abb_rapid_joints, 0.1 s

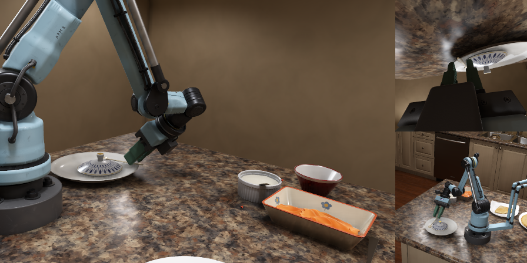R joints -15 33 155 40 111 67, 223 195 39, -50 48 -72, -70 -72 0, 22. Camera 150 -626 309, 26 94 -24, 97 -24 8
MoveAbsJ [-15.5,33.4,155.0,39.9,110.8,67.3], vmax, fine, tool0;
g_MoveTo 22.3;

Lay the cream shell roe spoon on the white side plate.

MoveAbsJ [-14.3,29.9,150.5,39.5,111.5,66.3], vmax, fine, tool0;
